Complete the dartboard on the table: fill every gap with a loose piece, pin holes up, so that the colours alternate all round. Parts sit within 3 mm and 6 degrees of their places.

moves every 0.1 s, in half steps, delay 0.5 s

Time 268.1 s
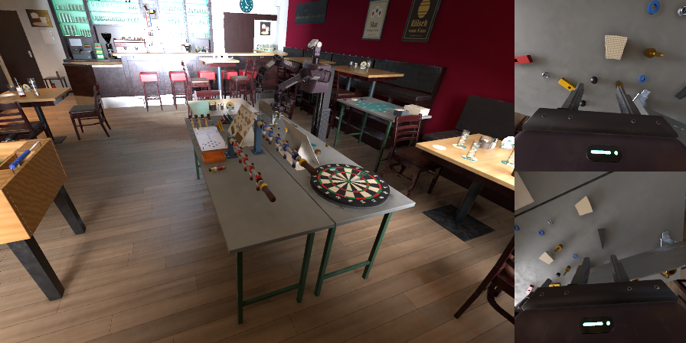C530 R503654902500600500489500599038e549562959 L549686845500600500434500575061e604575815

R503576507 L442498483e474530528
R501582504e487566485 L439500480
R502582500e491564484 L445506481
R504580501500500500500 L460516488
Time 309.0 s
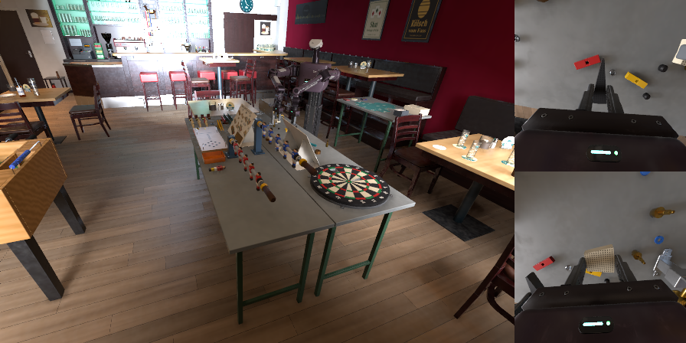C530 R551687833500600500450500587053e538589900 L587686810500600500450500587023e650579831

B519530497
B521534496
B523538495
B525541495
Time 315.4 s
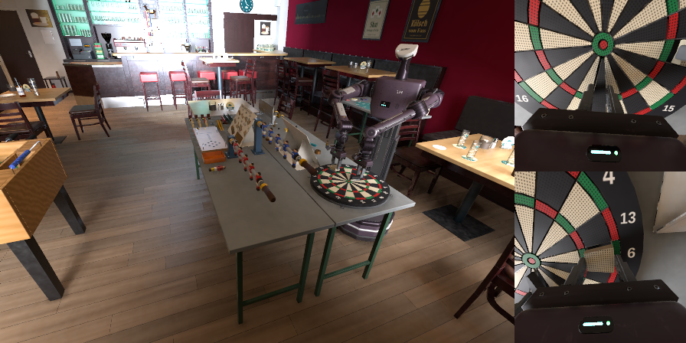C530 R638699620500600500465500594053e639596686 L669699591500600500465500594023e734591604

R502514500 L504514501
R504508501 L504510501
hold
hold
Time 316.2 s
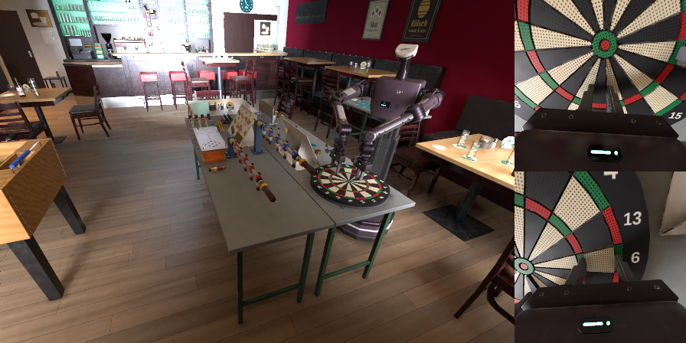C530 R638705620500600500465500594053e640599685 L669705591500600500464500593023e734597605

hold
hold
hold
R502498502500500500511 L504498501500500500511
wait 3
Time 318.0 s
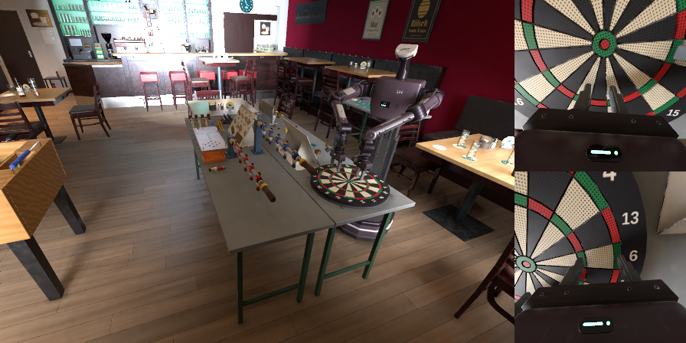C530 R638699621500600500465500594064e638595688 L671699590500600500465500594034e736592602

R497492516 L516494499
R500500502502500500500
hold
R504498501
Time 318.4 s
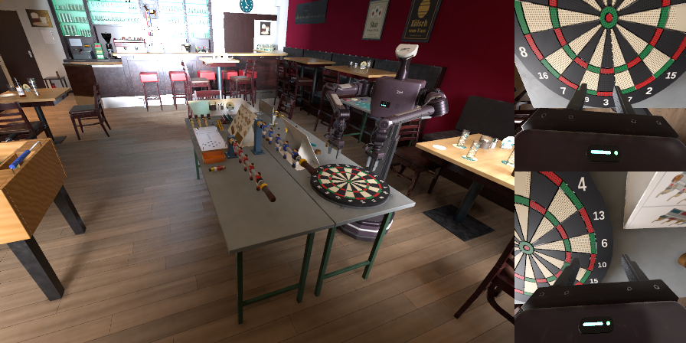C530 R635682637500600499462501592079e629586706 L687682591499600499476500597049e755582588

hold
hold
hold
hold
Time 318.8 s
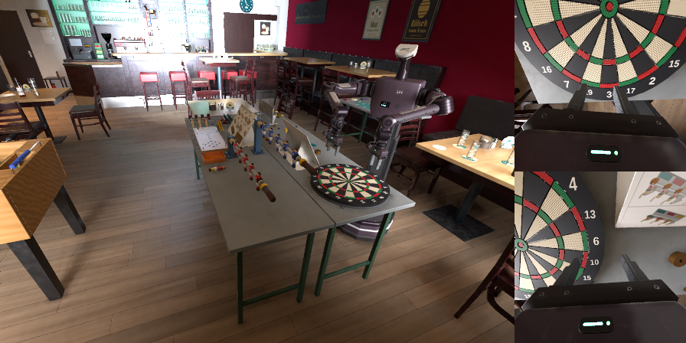C530 R634682639500600500461500592079e628585708 L689682591500600500477500597049e757581588

hold
L504498501
hold
hold
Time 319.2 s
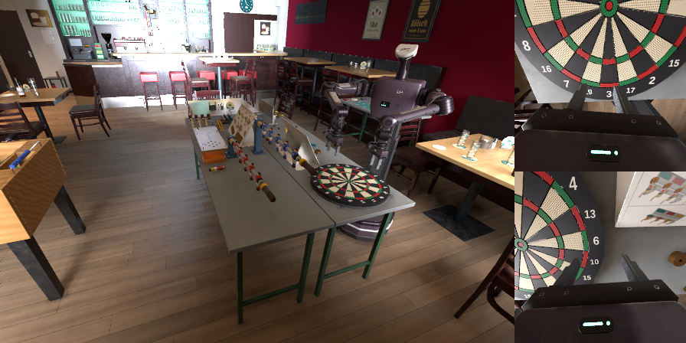C530 R635681639500600500461500592079e628585708 L689681591500600500477500597049e757581588

hold
hold
hold
hold
hold
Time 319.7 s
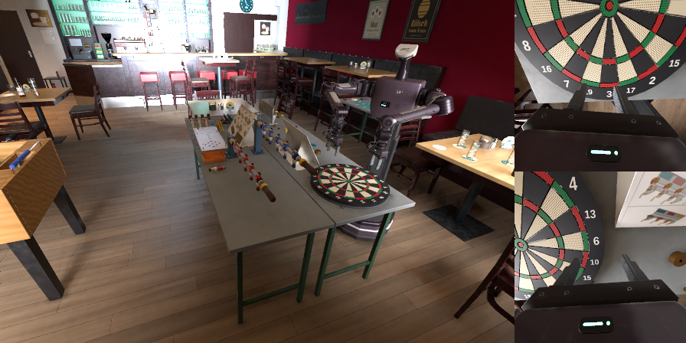C530 R635681639500600500461500592079e628585708 L689681591500600500477500597049e757581588

hold
hold
hold
hold
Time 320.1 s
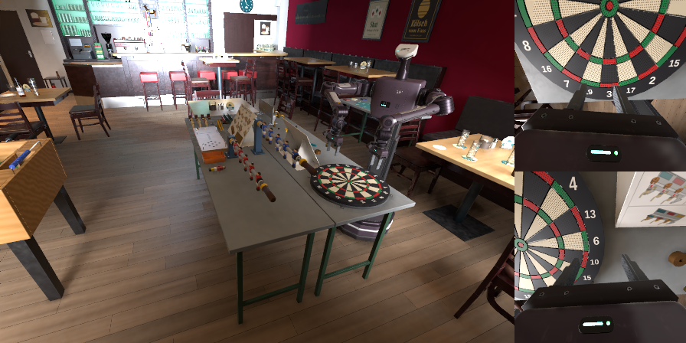C530 R635682639500600500461500592079e628585708 L689681591500600500477500597049e757581588

done
